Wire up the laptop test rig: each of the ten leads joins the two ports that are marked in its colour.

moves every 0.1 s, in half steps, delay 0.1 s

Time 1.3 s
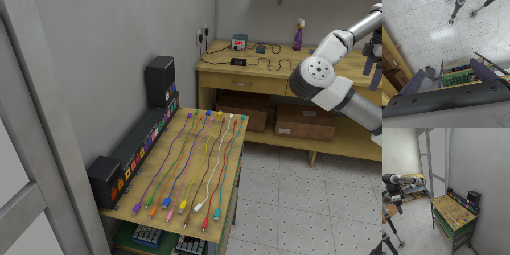C534 R644604467500600500469500405110e574577420

hold
B502498500
B507493500
B514486501
B522479502
B528472502
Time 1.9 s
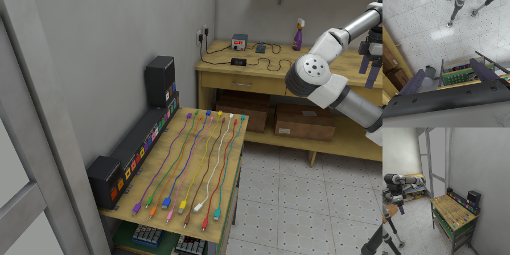C534 R641604471500600500469500405110e572577423

B533467502
B537464502
B539461502
B541460503
B541459503
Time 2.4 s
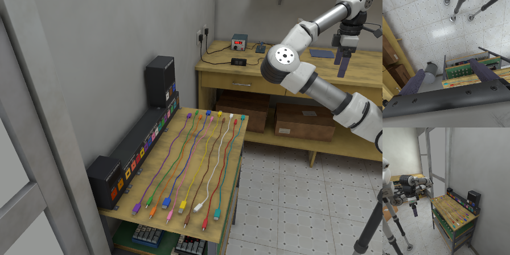C534 R626604497500600500470500405110e557577449

B540461503
B537463502
B533467502
B528472502
B523478501
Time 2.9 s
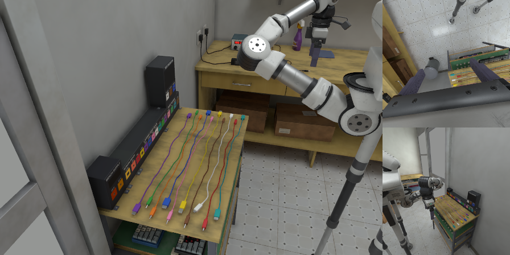C534 R614604519500600499471499404110e546577468

B516484501
B509491501
hold
hold
hold
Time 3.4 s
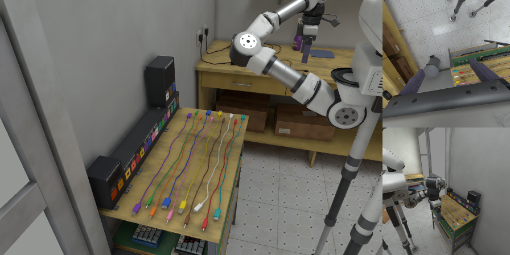C534 R609604526500600499471499404110e540577477

hold
hold
hold
R502500498500498498500
R509502495499494494500
R513504491495490487500e493500487
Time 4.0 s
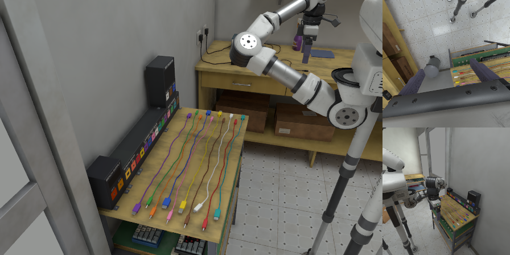C534 R610604525502600499473500404110e540578477

R519504488494488481500e492498479
R526502487493482475500e491498475
R534500483491476471500e487500470
R538494482489472467500e486500464
R544488480486466460500e484502458
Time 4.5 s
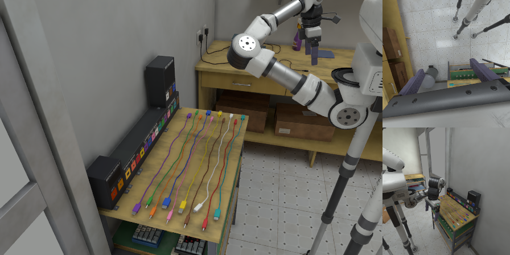C534 R618604521525597494491496400110e537577470

R548480483480460456500e485502454
R550468485477454451500e485502450
R551456491473448447500e484502442
R546444501468442442500e484504438
R537430512462438438500e487504434
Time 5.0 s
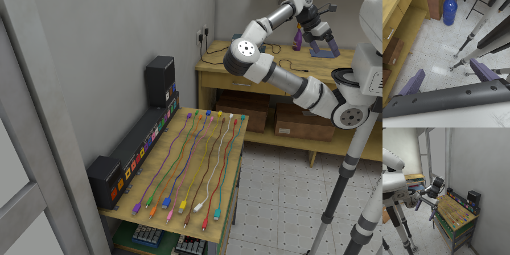C534 R631595518568574496528470409110e534577456

R525418527457434433500e489504429
R508408541453430429500e494502425
R484404555450426424500e496504421
R457404568444424422500e500502420
R426408577442424416500e504504418
